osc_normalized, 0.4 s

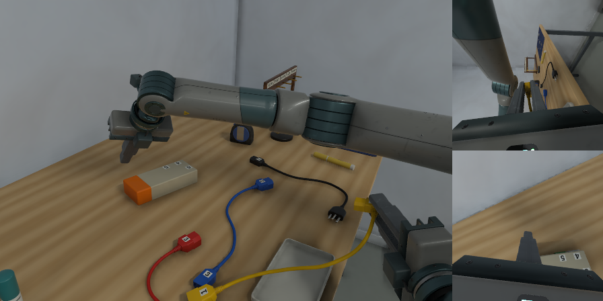R 934 -378 68, 55 -29 -78, -69 -69 -22, 0. L 367 -275 135, 33 -94 -2, -17 -4 -98, 16. Camera 474 272 478, 26 -85 -45, -95 -31 4

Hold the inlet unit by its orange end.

[-0.065, 0.082, -0.209, -0.011, -0.006, -0.034, 1.00, -0.004, 0.000, 0.001, 0.000, 0.000, 0.000, 1.00]
